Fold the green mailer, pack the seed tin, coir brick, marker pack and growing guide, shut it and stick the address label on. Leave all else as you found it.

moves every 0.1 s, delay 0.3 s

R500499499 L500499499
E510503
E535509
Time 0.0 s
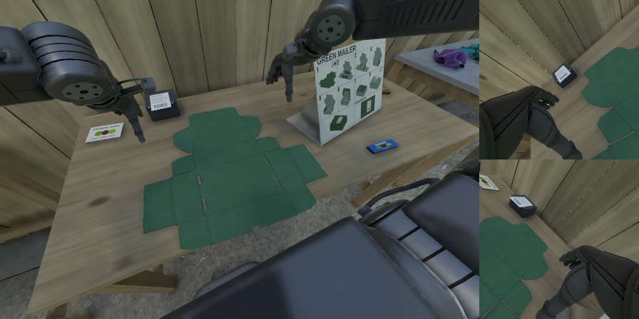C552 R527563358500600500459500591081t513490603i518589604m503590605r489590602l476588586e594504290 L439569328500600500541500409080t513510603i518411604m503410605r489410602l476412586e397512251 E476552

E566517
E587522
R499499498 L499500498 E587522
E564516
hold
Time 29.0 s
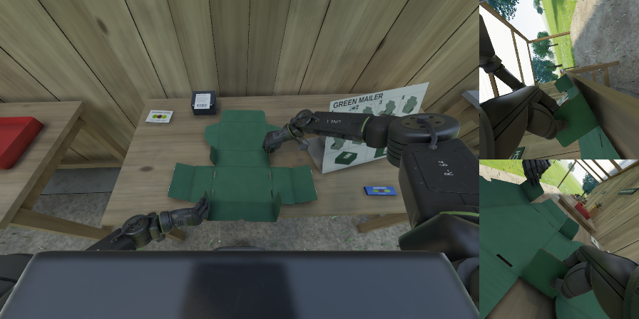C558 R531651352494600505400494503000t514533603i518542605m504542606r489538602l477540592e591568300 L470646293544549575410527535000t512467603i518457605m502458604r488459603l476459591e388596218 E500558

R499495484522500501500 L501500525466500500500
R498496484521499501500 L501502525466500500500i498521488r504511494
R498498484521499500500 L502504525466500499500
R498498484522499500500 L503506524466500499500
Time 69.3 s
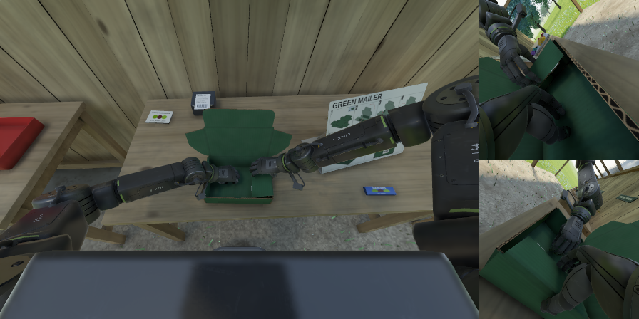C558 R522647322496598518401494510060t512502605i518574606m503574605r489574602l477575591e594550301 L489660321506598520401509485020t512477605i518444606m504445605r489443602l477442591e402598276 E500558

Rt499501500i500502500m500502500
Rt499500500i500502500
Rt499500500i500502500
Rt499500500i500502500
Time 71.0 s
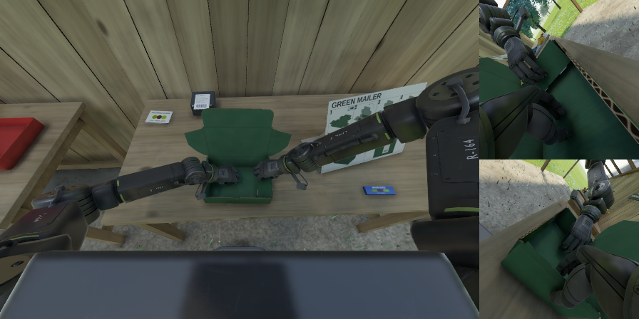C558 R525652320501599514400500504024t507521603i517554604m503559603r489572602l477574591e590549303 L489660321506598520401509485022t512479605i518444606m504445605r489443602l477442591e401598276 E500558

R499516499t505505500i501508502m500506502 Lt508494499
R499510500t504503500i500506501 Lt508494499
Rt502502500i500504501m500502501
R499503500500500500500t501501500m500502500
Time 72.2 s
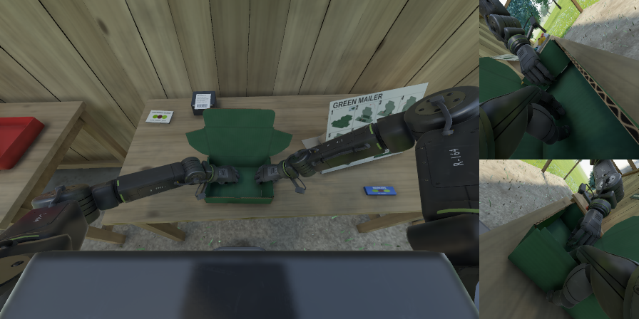C558 R526659320500599513400500503030t510518604i517561605m503560605r489559602l477560591e592556302 L490660321506598520402509485019t512477604i518444606m504445605r489443602l477442591e402598276 E500558

R500498499500500511500t506537480r500495499l500496500
R501497499500500516500t506535481r500495499
R503497500500500518500i500485494r500495499 Lt507494500
R504498500501500514500m500491496 Lt507494499
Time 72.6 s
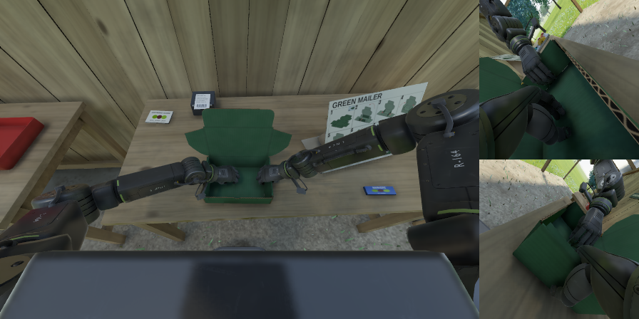C558 R527659320499599513400498504015t509527602i517553603m504554603r490554601l477559591e592557301 L489660321506598520401509485021t512478605i518444606m504445605r489443602l477442591e401598276 E500558

R504498500r500494498 Lt507493499
R504499500r500496499
R505500500i499487495
R503501500500499498500 Lt506497500
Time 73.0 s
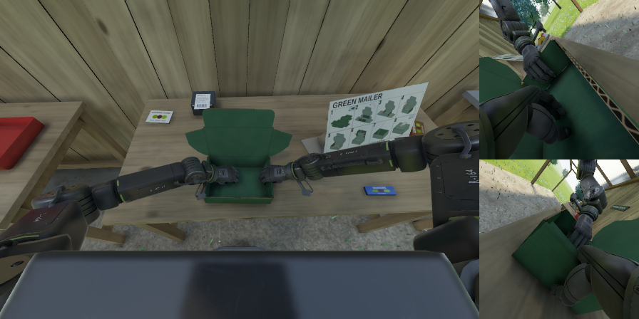C558 R528659319483598513402482504012t509527602i518552603m504552604r490553602l477556591e602565292 L489660321506598520401509485020t512477604i518444606m504445605r489443602l477442591e402598276 E500558

R502501500500499491500r500497499
R501501500500499491500t506534481m501491495 Lt506500501
R501500500500499496500t506532482m501490495
Rt506534480i498482492m500486494r501492497l500495500 Lt506500501
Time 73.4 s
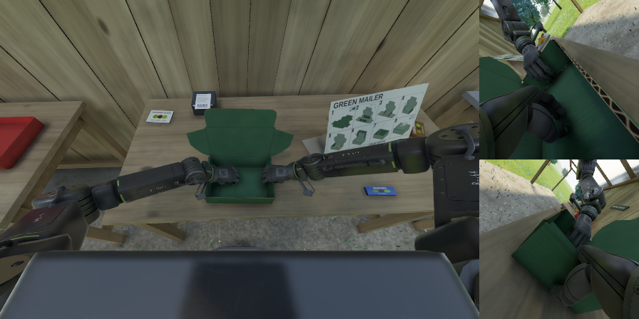C558 R529659320485598514401484504011t509528602i518552604m503552603r489553602l477556591e604565291 L490660321507598520402510485016t513474604i518444606m504445605r489443602l477442591e402598276 E500558

Rl500494500
Rt506533482i500483493
Rt504527487i503489496m502490495r500496499 Lt506501501
Rt505530484i503487495m502489495r500495498l500498500
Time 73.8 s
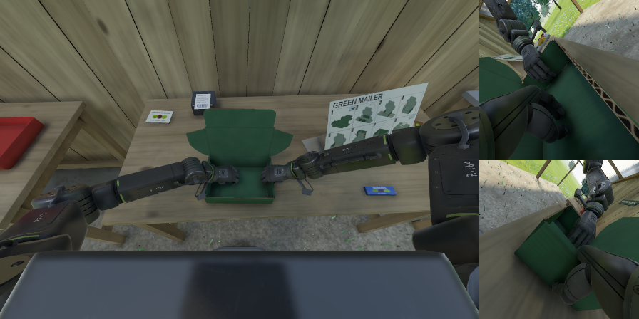C558 R530659319491599513400491503006t509531601i514550603m503550603r490551601l477554592e600561296 L490660321507598520402510485017t513474604i518444606m504445605r489443602l477442591e402598276 E500558

R500500500t504525488i501490497m501491496r500496499 Lt505502500
R500500499503501501500t502520492i501493498m500492497
R501500498510502502500t501517494i500495499m501493497 Lt505503500
R502501497517502502500i500496498 Lt505503501
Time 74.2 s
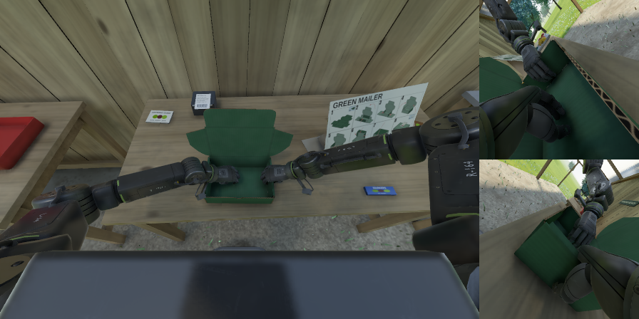C558 R530659320491599513400491503006t509531602i517549603m504549603r489550601l477551592e600561296 L490660321507598520402510485017t513475604i518444606m504445605r489443602l477442591e402598276 E500558

R503501497521503502500
R504502497521503501500t501517493 Lt505504502
R504504497517503501500t500516494i500497499m499494497
R504508498513501501500t499515494i500498500 Lt505505502
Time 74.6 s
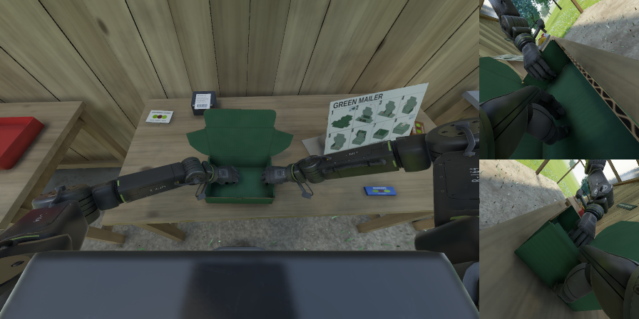C558 R530659319491597523401490504007t509530603i518549604m504550604r489550602l477551592e603563292 L490660321507598520402510485018t513475603i518444606m504445605r489443602l477442591e402598276 E500558

R504511498510500501500t505516494i500496499m499498499r500498500
R503514498509500501500t505517494i499494498m500496499 Lt505507502
R503517497509500502500 Lt504508502
R503518497r500498499 Lt504509502
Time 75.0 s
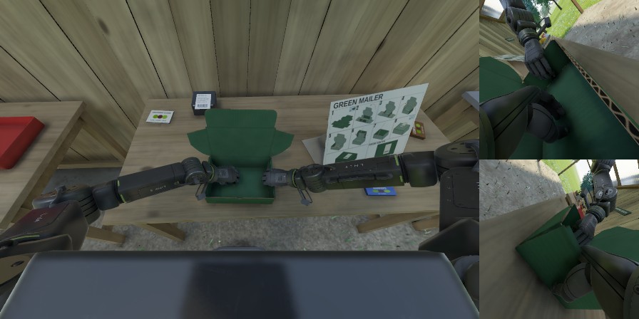C558 R531658320492593536401490506007t510530603i518549604m504549604r489550602l477551592e609569286 L490660321507598520402510485016t513474604i518444606m504445605r489443602l477442591e403598276 E500558

R503517497508498503500t503516494i500496499 Lt504510502
R503501501500500500500m500497499 L502500501
R503500501i500497499 L502500501t505511502
L501500501500500500500
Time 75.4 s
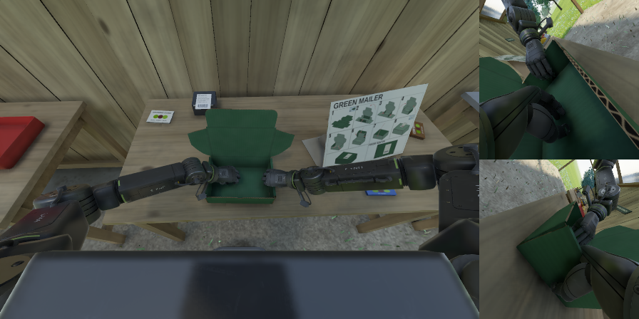C558 R531660320494592539401491508005t510530603i517547603m503548604r489550602l477551592e609571285 L491661321507598520402510486016t512474604i518444606m504445605r489443602l477442591e403599276 E500558

Rt504514495 Lt503511502
Lt501510502
Rt503512496i500497499m500497499r501498499 Lt501511501i500498500m500497500r500498500l500498500
R500501499503500502500t501505499i500499500m500499500r500499500l500499500 Lt500516500i500492500m500492500r500493500l500493500
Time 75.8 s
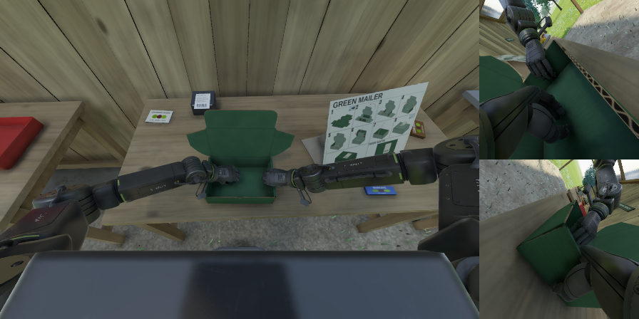C558 R531659320496593536401493508005t510531603i517548604m503549605r489551602l477552592e607568287 L490660321507598520402510486019t515477604i518444606m504445605r489443602l477442591e402598276 E500558

R500500499505499502500t500500499i500501500m500501500r500501500l500501500 Lt500523499i500487500m500487500r500488500l500488500
R500500499506499502500t500499500i500502500m500502500r500502500l500502500 Lt499529497i500484500m500484500r500484500l500484500
R500499498506499501500t500499500i500502500m500502500r500502500l500502500 Lt500533495i500483500m500482500r500482500l500484498
R500499497506499501500t499499500i500503500m500503500r500503500l500503500 Lt500531492i500485500m500485500r500485500l500488497
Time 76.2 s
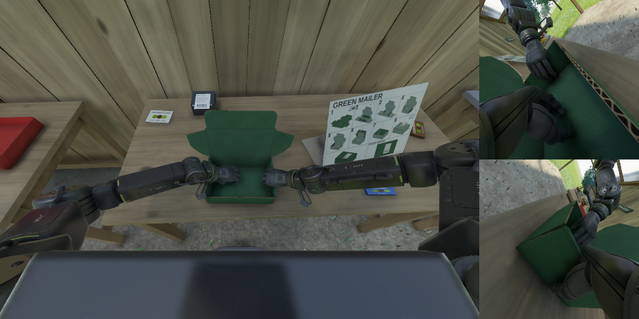C558 R531659320495592538401492508007t511530604i517548604m503549605r489551602l477552592e608569286 L490660321507598520402510486031t515483605i518440606m504440605r489439602l477438592e402598276 E500558

R500498497506499501500t500496500i500506501m500506500r500506500l500506500 Lt501521493l500493497
R499491497503499499500t501488500i500512501m500511500r500510500l500509500 Lt500507497
R499482498499499496500t502480500i500517501m500515500r500514500l500512500 L500497498t499489505
R499467500495499495500t501479500i500519500m500518500r500516500l500516500 L499480498t499483507
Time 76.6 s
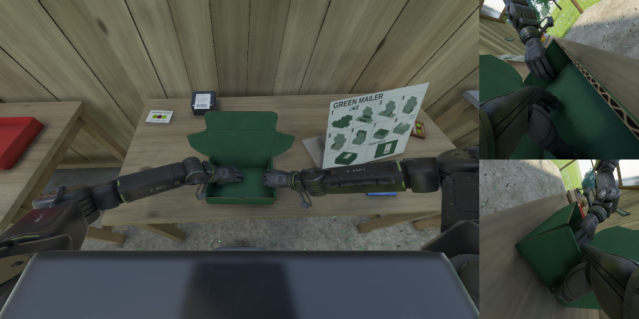C558 R531658319494590542401491507011t511527604i517550604m503552605r489553602l477554592e609571283 L490660320507598520402510486080t514514602i518421606m503421606r489421603l477420590e402598275 E500558

R499455501491499495500t501481500i500520500m500518500r500518500l500516498 L497458498499499500500t499484505e489485504
R499447501489499496500t500486500i500515500m500515500r500515500l500513497 L495440497498498501500e485477506
R501444501488500497500r500510500l500509497 L492433496497498501500e483473508
R503451501488500497500m500505500e489438508 L486439496e481472504
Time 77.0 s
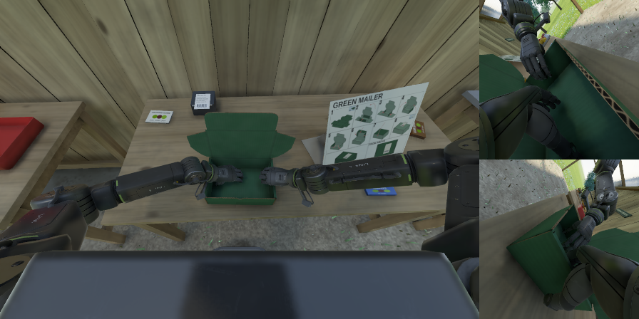C558 R530653319496590543400493505045t512510604i517567605m503567605r489567602l477568593e609566285 L490659320507598520402510486080t513513602i518417606m503418606r489417602l477418589e401598275 E500558

R506459501489501498500e497455498 L479449497e478472499
R509467500490501499500l499502499e505471490 L474459498499499499500
R523477491491503500500e523488473 L471472496502495491500
R542488480491506499500e538505454 L469486492504490482500
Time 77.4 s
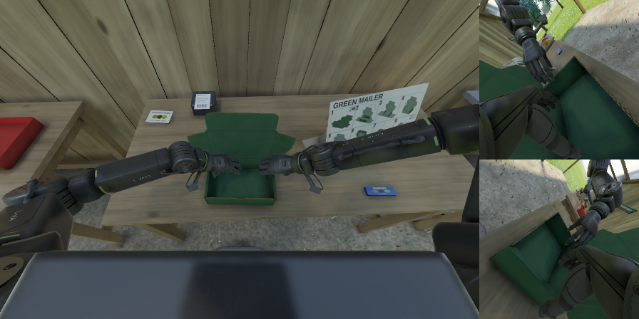C558 R531637319499595532400497505073t512496604i517582605m503582605r489583603l477581589e606544290 L488640319506598518402509483074t513504604i518417606m503417606r489417602l477418589e396590277 E500558

R557496471490508498500e549519435 L468496489506486475500
R565500468490509498500e550531420 L467500486507484472500
R568501469489509498500e542537414 L467501486507483472500e474483448
R569502471489509498500e531538413 L467502487507482473500e478479460
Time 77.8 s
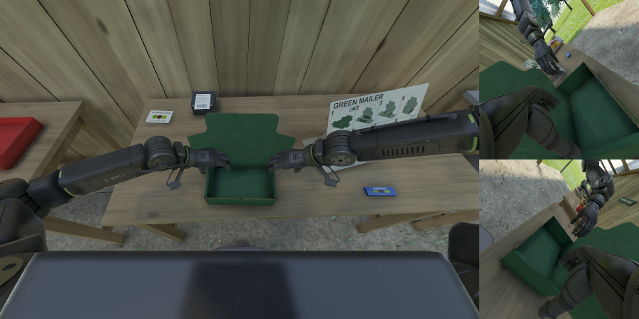C558 R540629316502598520400500510074t512496604i517582605m503583605r489583603l477581589e612538282 L478629318516597520405520478074t513504604i518417606m503417605r489417602l477418589e387583270 E500558

R571502472489509498500 L466503488506482477500e484478468
R569502473490508498500 L466503489505482484500e487479474
R552501479493506498500e506513451 L468502489503484493500
R530501487 L470501489501486502500
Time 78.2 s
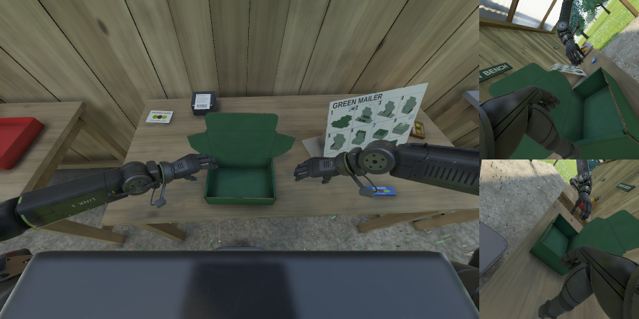C558 R561629307505599509402503520074t512496604i517582605m503583605r489583603l477581589e626549257 L468629315539586532421549464074t513504604i518417606m503417605r489417602l477418589e377577254 E500558

L470501490498488510500
L471501490496490514500
L471501490495493517500
L471500489494496518500
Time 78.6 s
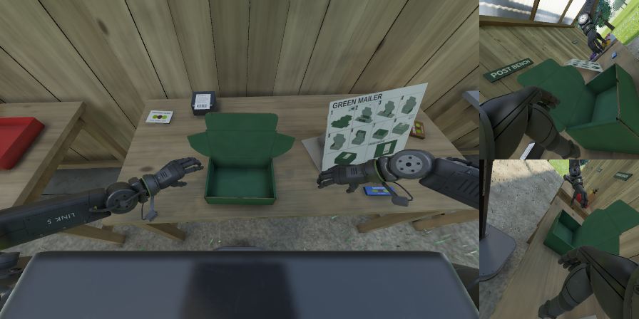C558 R576629301506600502403505525074t512496604i517582605m503583605r489583603l477581589e629555238 L459629312541581542432558454074t513504604i518417606m503417605r489417602l477418589e373570246 E500558

L471500488493499520500
L471499488493501520500
L471500489492504519500
L472500489491506518500
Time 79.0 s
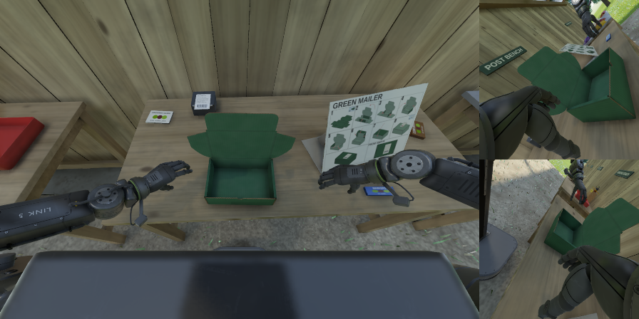C558 R577630301507600501404506526074t512496604i517582605m503583605r489583603l477581589e629555237 L448629309520589540428541445074t513504604i518417606m503417605r489417602l477418589e371561243 E500558

L472500490489508518500
R500499499 L472500490487510519500
L472500490483514518500
L472500489480517514500
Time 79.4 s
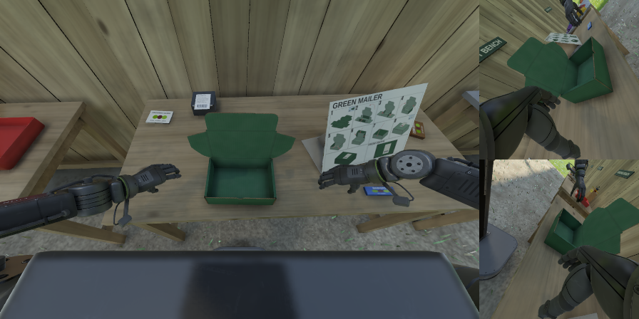C558 R577630301507600501404507526074t512496604i517582605m503583605r489583603l477581589e629555237 L440629306504594533420523444074t513504604i518417606m503417605r489417602l477418589e370553240 E500558

L471500489477520506500
L472498490477521498500
L480497493483517494500
L490497496490510494500
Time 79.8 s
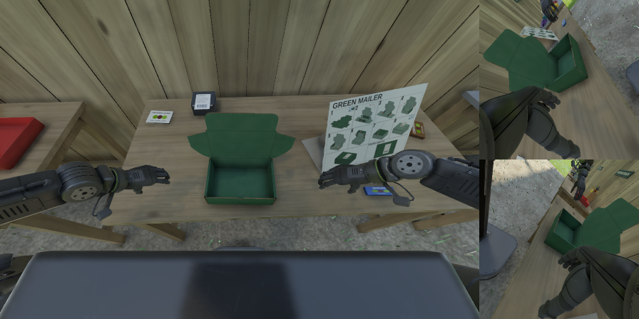C558 R577629301507600501404507526074t512496604i517582605m503583605r489583603l477581589e629555237 L428630303486598515411494456074t513504604i518417606m503417605r489417602l477418589e370549239 E500558

hold
hold
hold
hold
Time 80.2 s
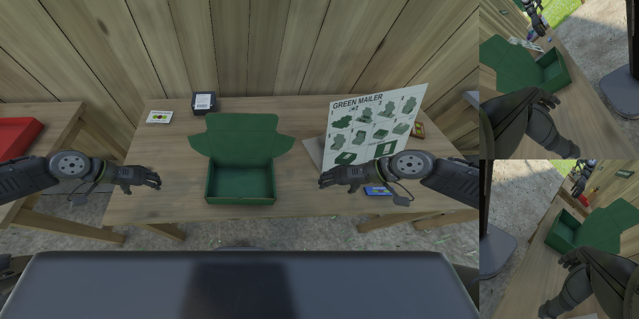C558 R577629301507600501404507526074t512496604i517582605m503583605r489583603l477581589e629555237 L422630300492600498404491473074t513504604i518417606m503417605r489417602l477418589e370550240 E500558

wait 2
R500500500 L499500498
hold
R500500500
hold
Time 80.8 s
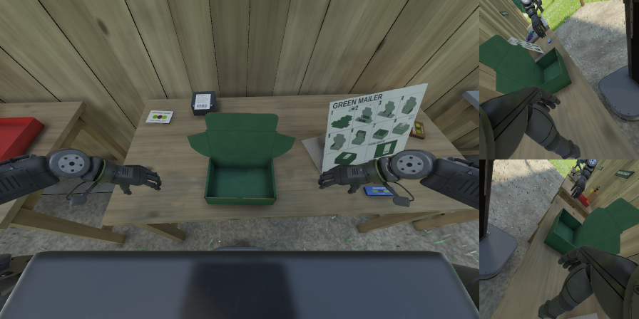C558 R577629301507600501404507526074t512496604i517582605m503583605r489583603l477581589e629555237 L422630300492600498404492474074t513504604i518417606m503417605r489417602l477418589e370550240 E500558

hold
R496478504501503504500
R493455509502506508500
R490436513503508511500
R489430513504509513500
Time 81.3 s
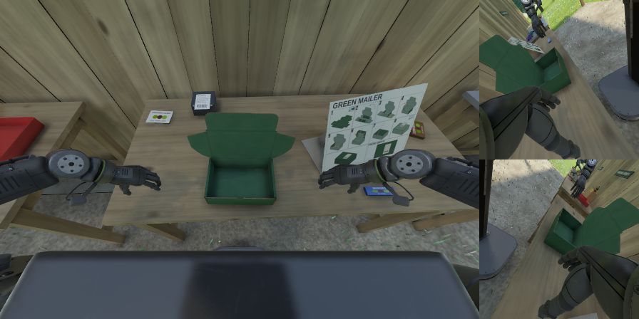C558 R577630301507600501404507526074t512496604i517582605m503583605r489583603l477581589e629555237 L422630300492600498404492474074t513504604i518417606m503417605r489417602l477418589e370550240 E500558

R489429513505509513500
R489428513505510513500
R489428514505510513500
R489428514505509513500
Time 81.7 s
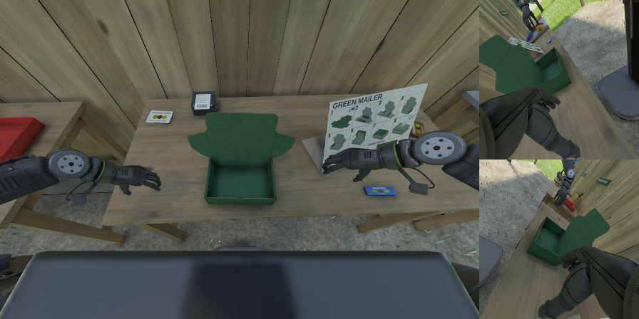C558 R574610305496600504406494534074t512496604i517582605m503583605r489583603l477581589e629555233 L422630300492600498404492474074t513504604i518417606m503417605r489417602l477418589e370550240 E500558

R489428513506509513500
R489432512506509513500
R492450508
hold
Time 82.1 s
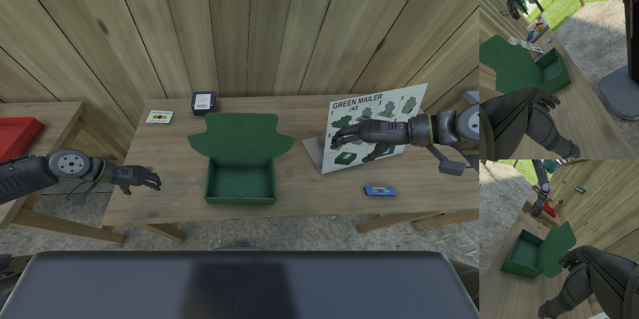C558 R570588311483598511412480543074t512496604i517582605m503583605r489583603l477581589e629555231 L422630300492600498404492474074t513504604i518417606m503417605r489417602l477418589e370550240 E500558

R498489501501501502500
hold
hold
R500499498
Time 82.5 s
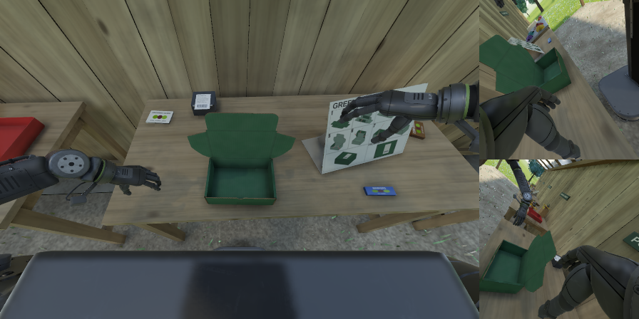C558 R567572314475595517417470548074t512496604i517582605m503583605r489583603l477581589e629554232 L422630300492600498404492474074t513504604i518417606m503417605r489417602l477418589e370550240 E500558

hold
hold
R500499498
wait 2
B500499501
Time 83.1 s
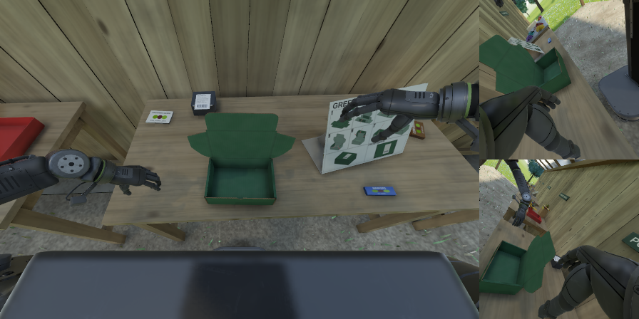C558 R567572314474595517418469548074t512496604i517582605m503583605r489583603l477581589e629554232 L422630300492600498404492474074t513504604i518417606m503417605r489417602l477418589e370550240 E500558

B500494504
B499488509
B498480514
B497474518
B496467523
B496461527
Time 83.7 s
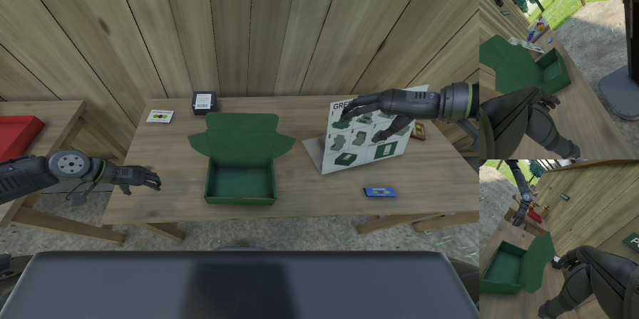C558 R567572313475595517417470548074t512496604i517582605m503583605r489583603l477581589e630554232 L422630300492600498404492474074t513504604i518417606m503417605r489417602l477418589e371550240 E500558

B496455531
B496450535
B495445539
B495441542
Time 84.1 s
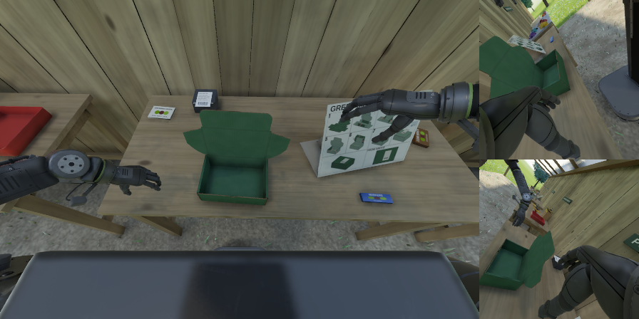C558 R568572313475595517417469548074t512496604i517582605m503583605r489583603l477581589e630554232 L422630300492600498404492474074t513504604i518417606m503417605r489417602l477418589e371550240 E500558

B495437544
B495433547
B495430549
B495428551
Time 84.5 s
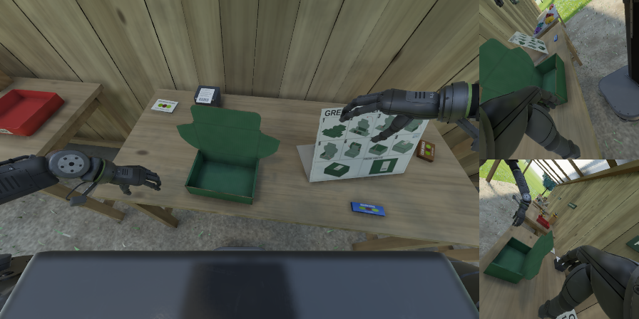C558 R567572314475595517417470548074t512496604i517582605m503583605r489583603l477581589e630554232 L422630300492600498404492474074t513504604i518417606m503417605r489417602l477418589e371550240 E500558

B495427551
B495426552
B495426552
B495426552
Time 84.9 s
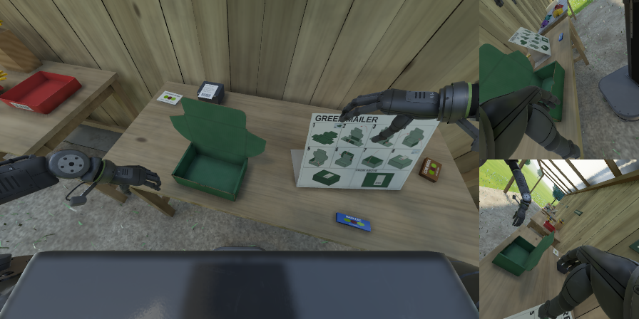C558 R567572314474595517417469547074t512496604i517582605m503583605r489583603l477581589e629554232 L422630300492600498404492474074t513504604i518417606m503417605r489417602l477418589e370550240 E500558

B495427551
B495429550
B495431548
B495434546
